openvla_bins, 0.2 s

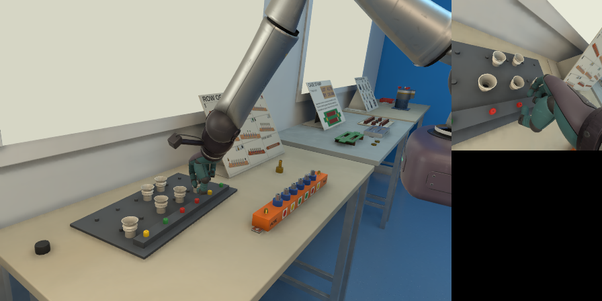R -74 109 872, -6 95 29, -38 -29 88, 11, tips 17 28 107, 18 66 107, 6 43 74, -10 40 66, -21 39 60. Base. Camera 418, 6 -95 -29

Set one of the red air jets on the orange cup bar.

127 140 132 128 128 128 31 128 128 128 128 128 128 128 128 128 128 128 128 128 128 128 128 128 128
